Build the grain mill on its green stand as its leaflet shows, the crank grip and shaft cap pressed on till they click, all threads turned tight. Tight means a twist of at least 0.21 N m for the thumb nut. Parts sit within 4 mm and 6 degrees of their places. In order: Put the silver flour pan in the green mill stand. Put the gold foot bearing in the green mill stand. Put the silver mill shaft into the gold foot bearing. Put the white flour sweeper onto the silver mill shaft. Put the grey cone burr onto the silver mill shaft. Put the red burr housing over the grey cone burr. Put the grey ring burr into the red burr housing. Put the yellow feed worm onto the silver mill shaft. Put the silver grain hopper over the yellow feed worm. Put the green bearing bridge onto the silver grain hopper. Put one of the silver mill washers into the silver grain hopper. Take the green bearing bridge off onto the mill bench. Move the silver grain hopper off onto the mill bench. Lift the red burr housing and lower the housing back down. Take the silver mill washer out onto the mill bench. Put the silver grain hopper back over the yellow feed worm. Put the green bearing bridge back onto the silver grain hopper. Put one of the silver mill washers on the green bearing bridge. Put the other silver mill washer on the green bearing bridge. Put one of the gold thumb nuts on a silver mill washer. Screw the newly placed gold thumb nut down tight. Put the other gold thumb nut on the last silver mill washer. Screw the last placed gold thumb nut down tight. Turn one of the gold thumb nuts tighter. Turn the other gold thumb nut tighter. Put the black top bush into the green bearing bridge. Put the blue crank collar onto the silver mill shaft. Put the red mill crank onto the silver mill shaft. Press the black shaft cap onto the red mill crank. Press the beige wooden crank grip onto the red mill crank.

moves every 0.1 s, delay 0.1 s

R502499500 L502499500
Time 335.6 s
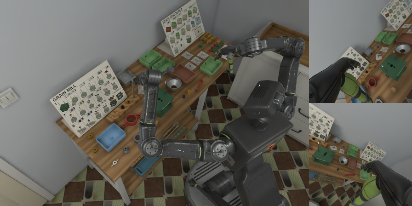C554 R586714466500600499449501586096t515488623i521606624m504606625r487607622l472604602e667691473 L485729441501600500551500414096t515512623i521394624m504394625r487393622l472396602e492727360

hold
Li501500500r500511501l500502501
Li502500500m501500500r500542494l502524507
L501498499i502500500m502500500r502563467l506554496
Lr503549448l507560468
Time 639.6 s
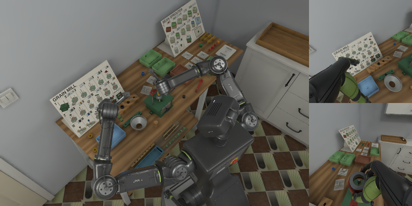C554 R503761476460584537568501573043t514507624i515585625m507545563r490542556l478542551e577710462 L445741414519596518568500427096t512517621i523386621m504383624r490457556l478458551e448729319

R502474501t504528497r500501500
R504474502500498500500
R507476507500494501500
R511478512501490501500
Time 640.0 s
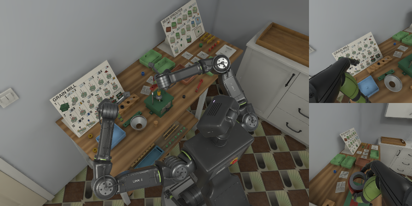C554 R503752477459584537568500574043t513507624i515585625m507545563r490543556l478542551e579706460 L445741414519596518568500427096t512517621i523386621m504383624r490457556l478458551e448729319

R515482519501486501500
R518485523500483502500
R519490524500482502500
R518494524500482502500
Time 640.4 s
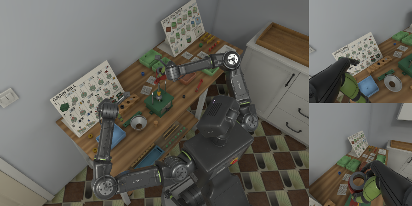C554 R508743485451583528551501586043t514507624i515585625m507545563r490543556l478542551e593704465 L445741414520596518568500427096t512517621i523386621m504383624r490457556l478458551e448729319

R517497524500481501500
R518498524501481501500
R518500524501482502500
R516504522500483502500
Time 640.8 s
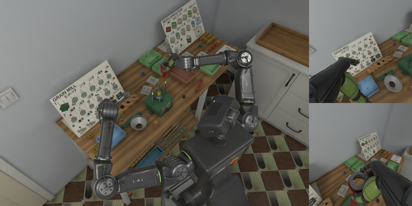C554 R515742495444582513525502597043t514507624i515585625m507545563r490543556l478542551e612711472 L445741414520596518568500427096t512517621i523386621m504383624r490457556l478458551e448729319

R514512518500486501500t505528497i502472496e528518506
R511522514500489501500e522517505
R508532510500492501500
R506540507500494501500
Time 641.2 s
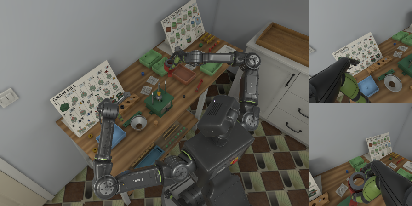C554 R520748503441580500503502600043t515507624i515585625m507545563r490543556l478542551e625719475 L446741414519596518568500427096t512517621i523386621m504383624r490457556l478458551e448729319

R506543506500495501500
R506543505500495500500
R505542505501495500500
R505542505501495501500
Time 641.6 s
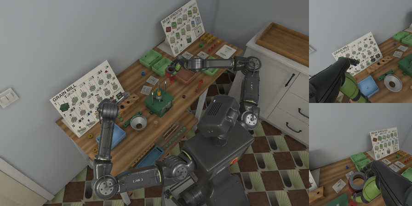C554 R522767506440580495494502600043t516507624i515585625m507545563r490543556l478542551e630729478 L446741414519596518568500427096t512517621i523386621m504383624r490457556l478458551e448729319

R506542505500495501500e504520503
R506542505500496501500t502528497e505517502
R505542506500496500500
R505541505500495500500
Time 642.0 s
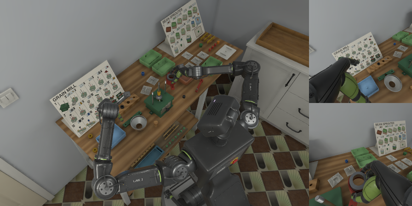C554 R524786508440580491487501599043t516507624i515585625m507545563r490543556l478542551e632738480 L446741414519596518568500427096t512517621i523386621m504383624r490457556l478458551e448729319

R505533504500496501500
R504525503500497501500
R503513501
hold
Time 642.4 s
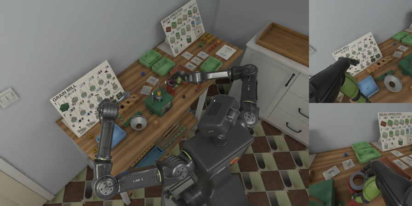C554 R525802511440579487481501598043t515507624i515585625m507545563r490543556l478542551e633746480 L446741414519596518568500427096t512517621i523386621m504383624r490457556l478458551e448729319

hold
hold
hold
hold
R500502500500500499500
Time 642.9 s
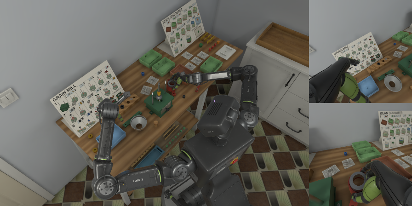C554 R525803511440579487481501598043t515507624i515585625m507545563r490543556l478542551e633747480 L446741414519596518568500427096t512517621i523386621m504383624r490457556l478458551e448729319

R500507500501500499500
R501510500501500499500
R501510500501500499500
R501508500
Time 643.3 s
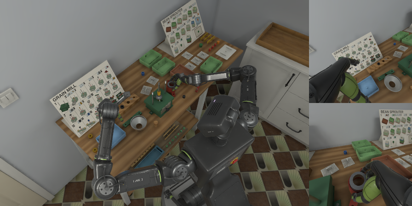C554 R525806511441580488481501598043t515507624i515585625m507545563r490543556l478542551e632748481 L446741414519596518568500427096t512517621i523386621m504383624r490457556l478458551e448729319

R501506500
R501504499
R501502499
hold
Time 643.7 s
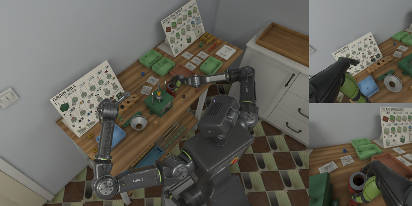C554 R525810511442581488481501598043t515507624i515585625m507545563r490543556l478542551e631750481 L446741414519596518568500427096t512517621i523386621m504383624r490457556l478458551e448729319

hold
hold
Li499500500m500501500
Lt501499501i497502501m500518502r500500501
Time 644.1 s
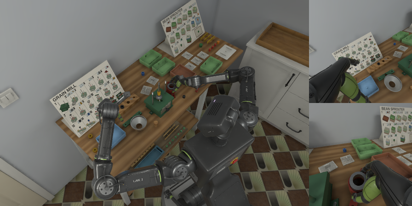C554 R525811511442581488481500598043t515507624i515585625m507545563r490543556l478542551e631751481 L446741414519596518568500427096t512517621i522386621m504383624r490457556l478458551e448729319

Lt502497502i495505502m500552491r500502502l500501501
Lt503496502i494507503m501565467r500501503l501502504
Li496506502m502548451r500502507l501502506
Rt502528497 Lt502498501r500501505l501502506
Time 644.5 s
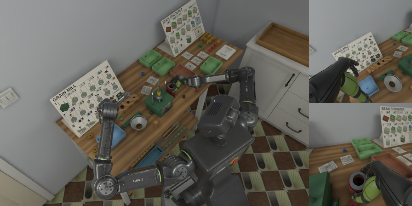C554 R525811511442581488481500598043t515507624i515585625m507545563r490543556l478542551e631751481 L446741414519596518568500427079t514514622i517393623m505447602r490458559l478460553e448729319

Ll500501504
Lm501501495r500500502
Lr500500502l500500502
L505502504500501500500t500488502i500517502m500500499r500500503
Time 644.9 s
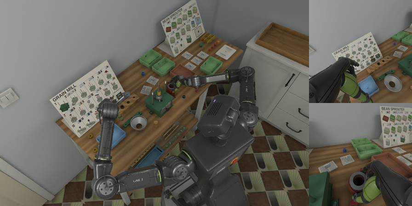C554 R525811511442581488481500598043t514507624i515585625m507545563r490543556l478542551e631751481 L446741414519596518568500427072t515513623i515394624m506457575r490459564l478461558e448729319

L510509513501504498500
L516517523502508497500t500486500i500514500
L520522530503510496500t500490500i500510500
L523525534503512495500t500490500i500511500
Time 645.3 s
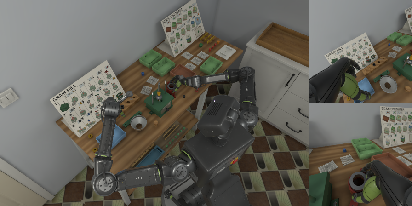C554 R525811511442581488481500598043t514507624i515585625m507545563r490543556l478542551e631751481 L451747421524595518562499421048t515498625i515413625m506457574r490459566l478461560e447729321

L524526536504513495500t500488500i500512500e496497522
L524526536504512494500t500490500i500512500
L525527536504512494500t500491500i500512500
L525527536504512495500t500491500i500512500
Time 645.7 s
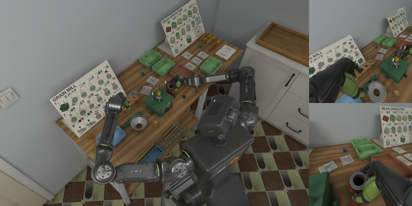C554 R525811511442581488481500598043t514507624i515585625m507545563r490543556l478542551e631751481 L461758437535592516546498411028t515485625i516428626m506457574r490459566l478461560e445728331

L524526536504512495500t500490500i500506500
L524527537504513494500t500489500i500506500
L524526537504513494500t500494500i500502500
L524526537504512495500t501491497i502513496m500500499r500500499l501500499e501514540
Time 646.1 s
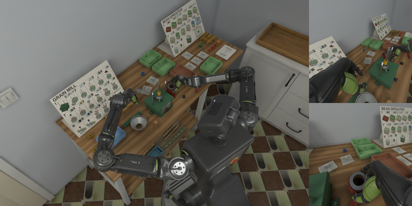C554 R525811511442581488481500598043t514507624i515585625m507545563r490543556l478542551e631751481 L472771454546588513528500404011t515473625i516437626m506457574r490459566l478461560e444732346

L524526537504512495500t500495500i500501500m501500500r500501500l501500500e503518540
L524527536504512495500t500491497i501509497m500500499r500500499l500500499e506523544
Re498496502 L524526536504512495500t502480493i503518492m500500497r500500497l500500498e509527543
L521523532504511495500t499501501i499496501m499500500r500500501l500500501e511527539
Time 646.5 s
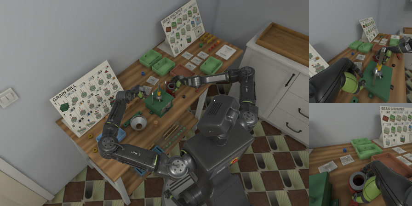C554 R525811511442581488481501598043t514507624i515585625m507545563r490543556l478542551e631751481 L483783470554584508510503400000t516463623i517447623m506456574r490460565l479461559e445739364

L517519526504509496500l500500501e511525532
Rt504528497 L512513516503505497500m500500502r500500502
L506503506
L501500500500500500500
